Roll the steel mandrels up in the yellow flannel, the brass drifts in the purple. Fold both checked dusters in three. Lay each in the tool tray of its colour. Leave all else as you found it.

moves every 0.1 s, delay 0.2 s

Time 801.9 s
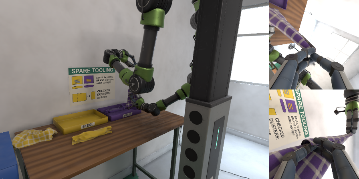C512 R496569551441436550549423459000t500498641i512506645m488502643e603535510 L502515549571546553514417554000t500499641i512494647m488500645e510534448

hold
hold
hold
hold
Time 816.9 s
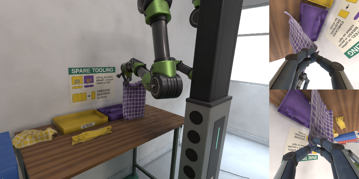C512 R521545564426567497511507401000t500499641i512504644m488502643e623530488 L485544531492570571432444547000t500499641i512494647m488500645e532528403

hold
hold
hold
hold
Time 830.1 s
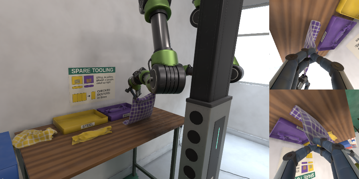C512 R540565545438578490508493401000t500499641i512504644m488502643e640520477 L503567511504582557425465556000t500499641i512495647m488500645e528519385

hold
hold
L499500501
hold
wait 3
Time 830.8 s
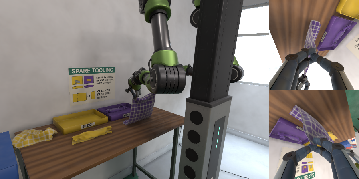C512 R540565545438578490508493401000t500499641i512504644m488502643e640520477 L502567511504582557425465556000t500499641i512495647m488500645e529519385

R504502496499500499500 L504502496499499499500
R509505491498500499500 L508505492
R515511485497500497500 L514510485497500497500
R519515480496500496500 L518515481496500496500
R520519478495500495500 L520518478495500495500
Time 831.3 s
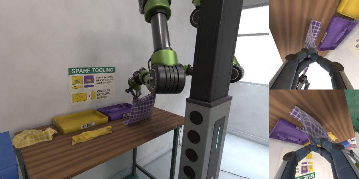C512 R542567543439579488508491401000t500499641i512504644m488502643e642519475 L504568509505583556424466556000t500499641i512495647m488500645e526518383

R521522477494499495500 L521521478494500495500
R520524479494500495500 L520523479494500495500
R519527479494500494500 L519526480493500495500
R517528481493500494500 L517528482493500494500
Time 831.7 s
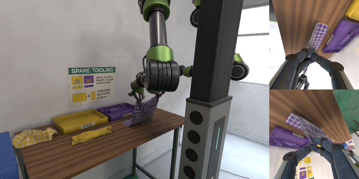C512 R547572536443581484508486401000t500499641i512504644m488502643e647515473 L510573503509585552423473557000t500499641i512495647m488500645e519515379

R516530482493500493500 L516530483493500494500
R515531485492500493500 L515531485493500493500
R514532486492500493500 L514532486492501493500
R513534487492500492500 L512533488492501492500
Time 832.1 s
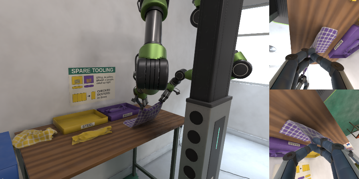C512 R553581530448583478506478403000t500498641i512504644m488502643e650513474 L515582496514588546421482559000t500499641i512495647m488500645e513514378

R512535487492499492500 L511534489492501492500
R511535488492499492500 L510535490492500492500
R511535490492500492500 L510534491491500492500
R509532492492500493500 L508532492492500493500
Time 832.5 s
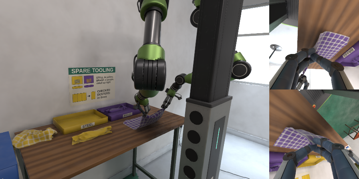C512 R557592525455584471505469405000t500498641i512504644m488502643e648515475 L519593492522590538421494561000t500499641i512495647m488500645e514516380

R507529493493500494500 L507528493493500494500
R505523495495500495500 L505522495495500495500
R503517496496500496500 L503516496496500496500
L502510498
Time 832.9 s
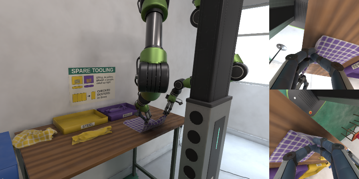C512 R560602522461585463502461408000t500498641i512504644m488502643e644518476 L522603489528591530421505561000t500499641i512495647m488500645e517518383

R502505499
hold
hold
hold
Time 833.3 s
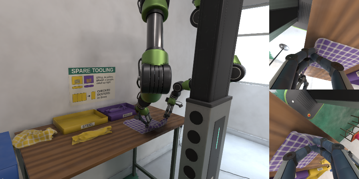C512 R561606521463585461501459409000t500498641i512505644m488502643e643519477 L523606488531591528421508560000t500499641i512495647m488500645e518519384

hold
hold
hold
R499500501
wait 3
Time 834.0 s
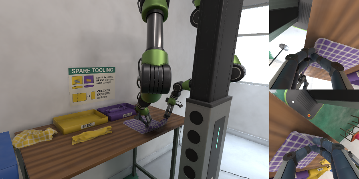C512 R561606521463585461501459409000t500498641i512505644m488502643e643519477 L523606489531591528421508560000t500499641i512495647m488500645e518519384

R497500504502499499500 L497500504499500500500
R493500509504497499500 L494500508499501501500
R488501515506495497500 L489501514498502501500
R484502520507494496500 L485501518497503501500
R481503523506494496500 L483502521
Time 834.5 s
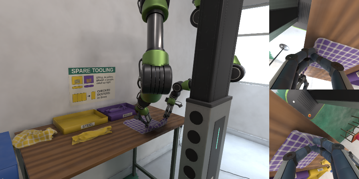C512 R560606523465586463502461408000t500498641i512504644m488502643e642520479 L522607490530591527421509561000t500499641i512495647m488500645e521520386

R480504524503496495500 L482503522497502500500
R479506524499497495500 L482505521497501499500
R479508524496499493500 L482507521496501498500
R479510524493500493500 L482509520496500497500
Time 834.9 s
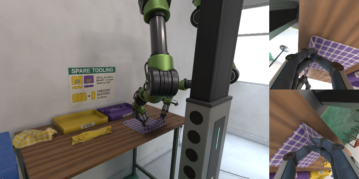C512 R554607530471589465506466406000t500498641i512504644m488502643e636525485 L517607496531592523423510562000t500499641i512495647m488500645e527525394

R480512524492500492500 L482511520496500496500
R481513523490500491500 L483512520495500496500
R481514523490500491500 L483513520495500495500
R481515522490500491500 L484515519495500496500
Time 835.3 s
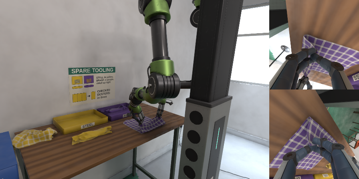C512 R548610537478588459503458409000t500498641i512504644m488502643e623531493 L511610503534592519423516562000t500499641i512495647m488500645e529529404

R483516521492500492500 L485516517496500496500
R485516518494500494500 L487516514
R489516514 L490515511
R492514509 L493513507
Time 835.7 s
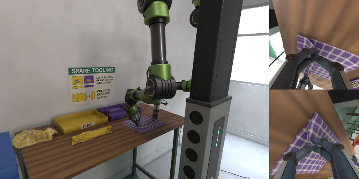C512 R542615544486585449499449414000t500498641i512504644m488502643e610535503 L506615509538591514424523561000t500499641i512496647m488500645e528532415

R495511505 L496510504
L499506502
L500503500
hold
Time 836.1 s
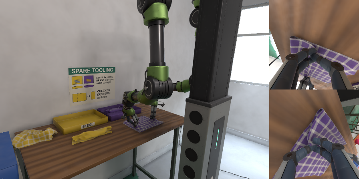C512 R540620548488584447498447415000t500498641i512504644m488502643e606535507 L504619511539591513424524561000t500499641i512496647m488500645e527533419

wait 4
L501499499
R501499498
hold
L501500499
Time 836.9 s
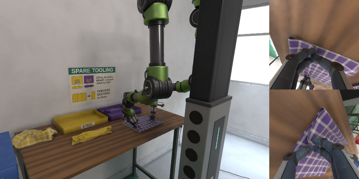C512 R539620548488584448498447415000t500498641i512504644m488502643e606535507 L504620511539591513424523561000t500499641i512496647m488500645e527533419

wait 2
R501500500t500512493i500489494m500491495 Lt500487492i500516491m500512493
Rt500500499i500500499m500502500 Lt500501499i500503496m500499498
R500501501t500485504i500512502m500514503 L500500500t500517503i500489499m500486501
R499500501t500480504i500516502m500517503 L499500501t500520504i500486500m500482502
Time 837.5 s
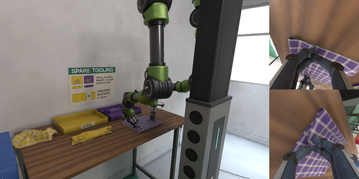C512 R540620548488584448498447415000t500498641i512505644m488503644e606535507 L504620511539591513424523561000t500500641i512495646m488499645e527533419

R498500502t500479504i500516502m500515503 Lt500522505i500483502m500483503
Rt500490502i500509501 L498500501t500511502i500490501m500489501
R499500501i500503500m500504500 L499500501
L499500501i500499500m500498500
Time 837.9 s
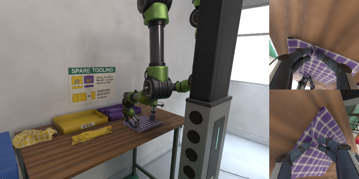C512 R539620548488584448498447415023t500480645i512522647m488520647e605535507 L504620512539591513424523561025t500522645i512479647m488480646e526533419

Rt500496501
hold
Rt500495501
hold
Rt500494501
hold
R499500500501499501500t500494501 L500499501
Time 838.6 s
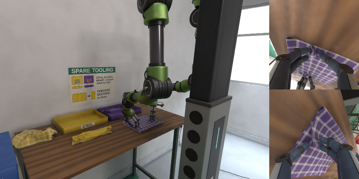C512 R539620548488584448498447415024t500480645i512521646m488521646e605535507 L503620512539591513424523561026t500522645i512479647m488479646e526534420

R498500502503497501500t500493501 L499499502500500501500
R495499505505495503500t500494502 L497498505499501503500
R493499507507493504500t500494502 L495497508499502505500
R491498509509491505500t500496501 L494497510499503506500
R490498510510490505500t500503499i500497499m500497499 L493497511500503506500
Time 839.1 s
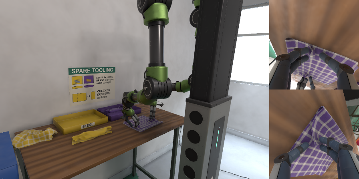C512 R537620550488586451503451413027t500477645i512521646m488521646e605535507 L503620513537592513424522561026t500522645i512479647m488479646e526534421

R490497510511489505500t500506498i500496499m500495499 L493497511500503507500
R490497510510489504500t500507498i500496499 L493497512500503507500
R490497509510489503500t500499501i500502501m500502501 L493498512499503507500
R491498509509489502500 L493498512499503506500
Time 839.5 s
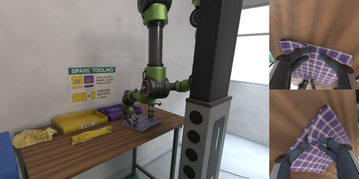C512 R534619554489591459515461409019t500481644i512518645m488517646e606535507 L500619517530595511425517564026t500522645i512479647m488479646e524534423

R491499508509489501500 L493499511499503507500
R491499508509489501500 L494499512499503507500
R491499508509489501500 L494499512499503507500
R492499508510489501500 L494499512499503506500
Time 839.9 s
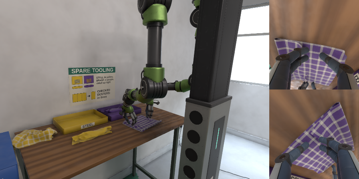C512 R531619557492594467527470408025t500478646i512521647m488520647e605535508 L498619521524597509426512566026t500522645i512479647m488479646e523535427

R492499507509488500500 L494499512499503506500
R492499507509488500500 L494499512498503506500
R492499508509488500500 L494500512498503507500
R492499507509488500500 L494500512498503507500
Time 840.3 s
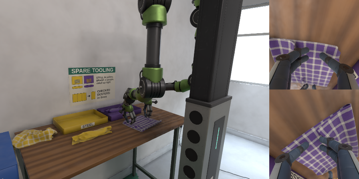C512 R529619560496597476539480410025t500478646i512521647m488521647e604535509 L495619525517598507428508569026t500522645i512479647m488479646e521535430

R492499507509488500500 L494499512498503507500
R493500506509488501500 L494499512498503506500
R493500506509488501500 L494499512498504506500
R494500506509487501500 L494499513498504506500
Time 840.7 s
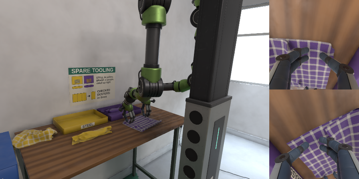C512 R526619563499599485550488414025t500478646i512521647m488521647e604535509 L493619529510599504430504571026t500522645i512479647m488479646e520535435

R494499506509488500500 L495499512497503506500
R495499505508489500500 L496499511498503506500
R496499504507491500500 L497500509498502505500
R498499502505493500500 L497500506
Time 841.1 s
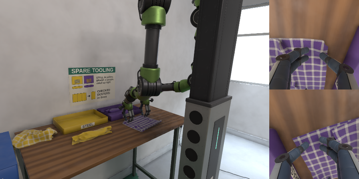C512 R524619565500600496562497422025t500478646i512521647m488521647e604535509 L491619534503600501432501574026t500522645i512479647m488479646e519535439

R499499501504495500500 L498499504499501502500
hold
hold
hold
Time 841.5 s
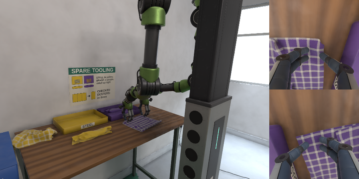C512 R523619566500600500567500425025t500478646i512521647m488521647e604535509 L490619535501600500433500574026t500522645i512479647m488479646e518535442

R496501501500499500500 L499501499500499500500
R492502503500498500500 L498503498500498500500
R490503504500497500500 L498505498500497500500
R492505504 L498506499500497500500
R495507503 L499507499500497501500
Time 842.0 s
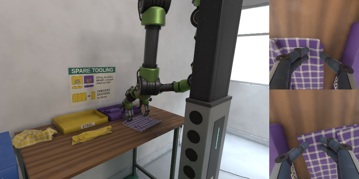C512 R522619567500600500568500426025t500478646i512521647m488521647e602535510 L490620535501600500432501574026t500522645i512479647m488479646e518535442

R497509501 L500507499500497501500
R499507500
L501503499
hold
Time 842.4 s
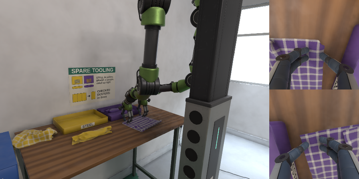C512 R520622568501600500569500427025t500478646i512521647m488521647e600535512 L489622535500600500430500571026t500522645i512479647m488479646e518535443

hold
Rt500499500
hold
R501501499t500505500i500495500m500495500 L501501498t500495500i500505500m500505500
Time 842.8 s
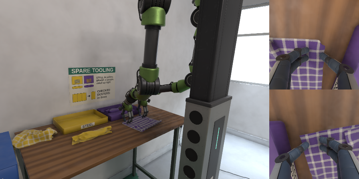C512 R520622568500600500569500427025t500478645i512521647m488521647e600535512 L489622535500600500430500571026t500522645i512479646m488479646e518535443

R502501498 L502501497
R503501497i500495500m500495500 L503501496i500505500m500505500
R504501496t500505500i500495500m500495500 L503501496t500495500i500505500m500505500
R504501496t500505500i500495500m500495500 L504501496i500505500m500505500
R505501496t500505500i500495500m500495500 L504501495t500496500i500505500m500505500
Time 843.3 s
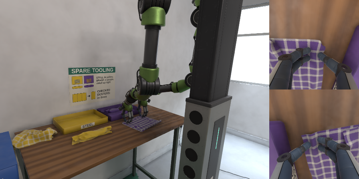C512 R520622567500600500569500427014t500484645i512516647m488515647e600535511 L490622534500600500430500571015t500517645i512484646m488485647e518535443

R505501496t500505500i500495500m500495500 L504501495t500495500i500505500m500505500
R505501495t500505500i500495500m500495500 L504501495t500495500i500505500m500505500
Rt500505500i500495500m500495500 Lt500495500i500505500m500505500
R504501496t500505500i500495500m500494500 L503501496t500495500i500505500m500506500
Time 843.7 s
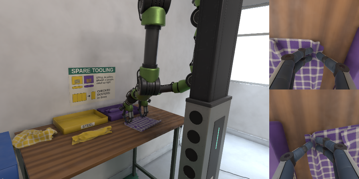C512 R521622566500600500569500427003t500490645i512510647m488510647e601535511 L491622533500600500430500571006t500513646i512490647m488490647e518535442

R504501497t500503500i500495500m500494500 L502502496t500494500i500506500m500506500
Rt500500499i500495500m500498499 Lt500494500i500506500m500506500
Ri500494500 Lt500498499i500507499m500507499
Rt500507497i500496498m500493497 Lt500492497i500506498m500506498
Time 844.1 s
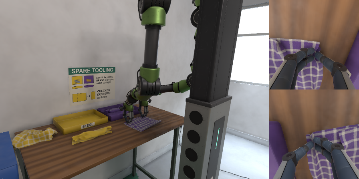C512 R522622565500600500569500428000t500490646i512506647m488508648e602535510 L492622533500600500430500571000t500511647i512493648m488494648e518535441

Rt500517492i500490494m500486494 Lt500482491i500513493m500514493
Rt500525486i500484490m500480490 Lt500473485i500520489m500520489
Rt500527485i500481489m500479489 Lt500470483i500522488m500522488
Lm500522488
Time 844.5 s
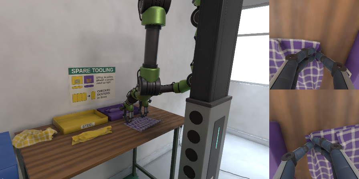C512 R522622565500600500569500428000t500492645i512504646m488506646e602535510 L492622533500600500430500571000t500511647i512494647m488495648e518535441

Rt500525486
hold
L501501497
R502497499 L502499496
R504493497500500500500 L503495495
R506488495 L505490493
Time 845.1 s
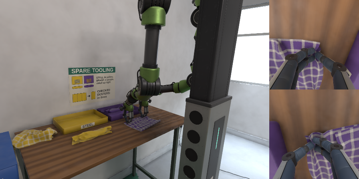C512 R522622565500600500569500428000t500493645i512504646m488505646e602535510 L492622533500600500430500571000t500511647i512494648m488496647e519535441

R508484494 L507485492500500500500
R509483493 L509483492t500481488i500516491
R509485493 L510485492t500481488
R507489493 L508489493
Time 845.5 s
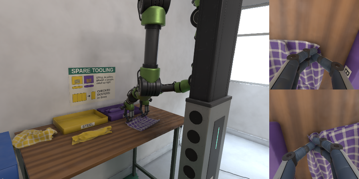C512 R524618564500600500569500428000t500493644i512504646m488504646e606535508 L494617530500600500430500571000t500502643i512499645m488500645e519535437

R506492495 L506492495
L504496496
hold
hold
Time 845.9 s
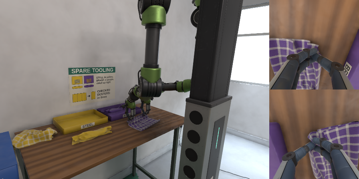C512 R526615562500600500569500428000t500493644i512504646m488504646e609535506 L496615529500600500430500571000t500502643i512499645m488500645e520535434

L501499499
hold
hold
hold
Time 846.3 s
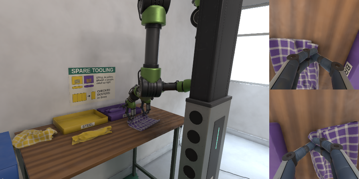C512 R526615562500600500569500428000t500493644i512504646m488504646e609535506 L496615529500600500430500571000t500502643i512499645m488500645e520535434

hold
R501496498501499501500 L501497499501499501500
R502493497502499502500 L503495498503499502500
R504489496504498504500 L505491496504498504500
R506486495506498505500 L507489494506498505500
R508485493507498506500 L508488492506498506500m500516490
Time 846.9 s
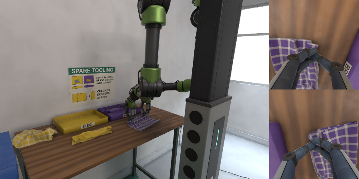C512 R526614562499600502570502428000t500493644i512504646m488504646e611535505 L496614528499600502429497570000t500502643i512499645m488500645e520535432

R509486492507498507500 L509489492507498506500
R509488491507498507500 L509491491507498506500
R510490491507499507500 L510493492507499506500t500489495i500509496m500507496
R512492490508500507500 L511494490507500506500t500489494i500509495
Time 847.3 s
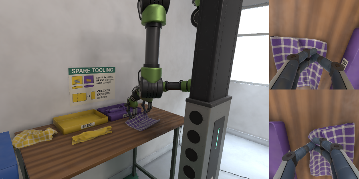C512 R528610560493599508571511430000t500493644i512504646m488504646e618533501 L498611527493599508428489568000t500502643i512499645m488500645e520535426

R514494489508500507500 L512495490507500507500t500489494i500509495
R515496488508500507500 L512496489507500507500t500493496i500506497m500506497
R515497487507500507500 L513497489507500507500t500496498i500504498m500503498
R515500487507500507500 L513500488507500506500t500499500i500501500m500500499
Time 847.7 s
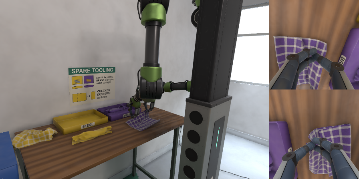C512 R532607557485597517570522432000t500493644i512504646m488504646e627531498 L501609524486598516429479567000t500502644i512498646m488499646e518534420

R515503487507500507500 L514502489507500506500t500502500i500499500m500498500
R515506486508500507500 L514504488507500506500t500501500
R515508486507500507500 L514505489508500507500
R515510486507499507500 L514507488508500507500
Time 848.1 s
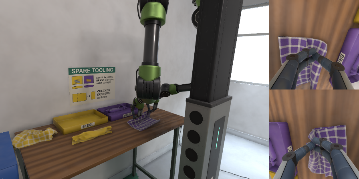C512 R536607553478595525568533434000t500494644i512504646m488504646e635528497 L505609520479595523430469564000t500504644i512497646m488497646e515533415

R516512486506499506500 L514510488507500506500
R515515487506500506500 L514513487506500506500
R514517487505500505500 L514515488506500505500
R511517490 L512516489
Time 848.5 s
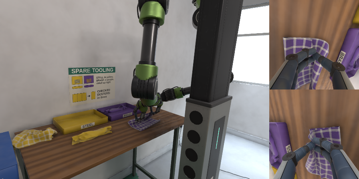C512 R541610549472591531566542437000t500494644i512504646m488504646e641526500 L510611517472591531433458561000t500504644i512497646m488497646e511532414

R508516492 L510515492
R506514495 L507513494
R503511497 L505510496
R502507498
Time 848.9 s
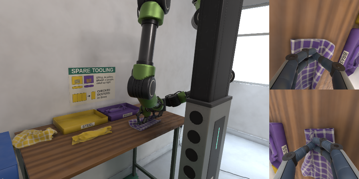C512 R545616546469588535564547439000t500494644i512504646m488504646e643526503 L513616514469588535435453559000t500504644i512497646m488497646e509533416

L501503498
hold
hold
L500500500
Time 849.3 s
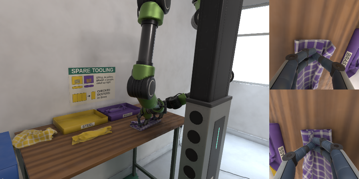C512 R545618546469588535564547439000t500494644i512504646m488504646e642526504 L514618513469588535434453559000t500504644i512497646m488497646e509533417

Lt500501500
hold
Lm500499500
R499500500 L499500500
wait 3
